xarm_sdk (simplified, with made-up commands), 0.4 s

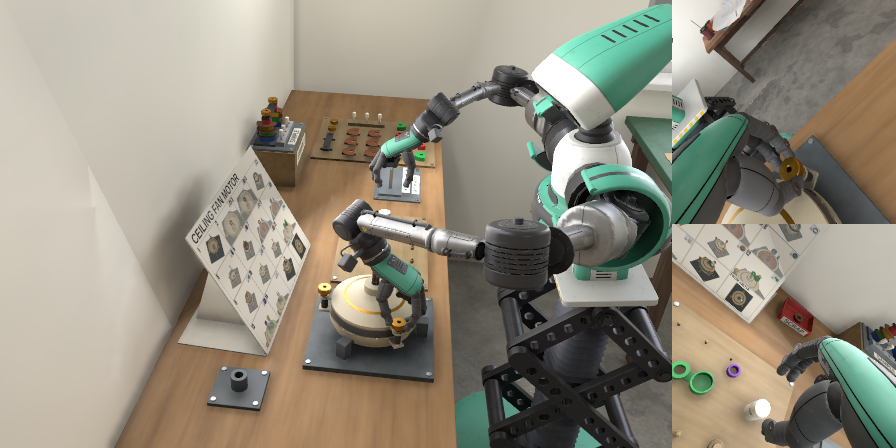R 443 -209 151, 0 1 -100, 100 1 0, 51, tips 15 14 124, 23 80 125, 6 80 125, -10 40 66, -22 39 60. L 413 272 102, 0 1 -100, 98 -20 0, 17, tips 21 -32 124, 23 -66 125, 5 -61 125, -10 -43 56, -22 -42 51. Base. Camera 455 1283 926, 7 -85 -52, -99 -10 3
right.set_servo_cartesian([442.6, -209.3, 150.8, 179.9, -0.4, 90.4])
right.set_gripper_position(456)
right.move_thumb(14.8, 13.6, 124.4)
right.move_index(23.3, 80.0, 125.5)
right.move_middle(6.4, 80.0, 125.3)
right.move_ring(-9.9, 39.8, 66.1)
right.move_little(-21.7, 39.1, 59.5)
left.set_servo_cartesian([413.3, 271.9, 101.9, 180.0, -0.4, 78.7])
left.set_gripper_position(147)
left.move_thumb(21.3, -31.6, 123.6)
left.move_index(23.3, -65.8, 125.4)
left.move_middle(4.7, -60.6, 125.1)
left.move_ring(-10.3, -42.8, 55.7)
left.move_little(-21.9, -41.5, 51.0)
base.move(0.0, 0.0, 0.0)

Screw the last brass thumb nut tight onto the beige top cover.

right.set_servo_cartesian([442.3, -208.6, 150.6, 179.9, -0.4, 90.4])
right.set_gripper_position(454)
right.move_thumb(14.8, 14.1, 124.4)
right.move_index(23.3, 79.6, 125.5)
right.move_middle(6.3, 79.3, 125.4)
right.move_ring(-9.9, 39.8, 65.8)
right.move_little(-21.6, 39.1, 59.1)
left.set_servo_cartesian([412.9, 272.7, 101.5, 179.7, -0.4, 91.0])
left.set_gripper_position(18)
left.move_thumb(14.3, -58.6, 112.6)
left.move_index(21.9, -49.3, 120.2)
left.move_middle(5.3, -48.9, 119.1)
left.move_ring(-10.7, -42.3, 55.9)
left.move_little(-21.2, -40.7, 51.8)
